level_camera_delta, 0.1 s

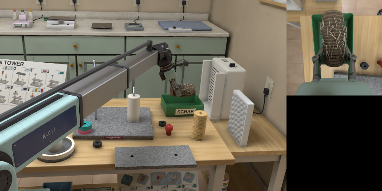R 185 577 1409, 41 91 6, 15 0 -99, 53. Base. Camera 1405, 1 39 92, 100 -3 0

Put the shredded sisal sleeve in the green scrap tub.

R499510499500500500490 B500500500
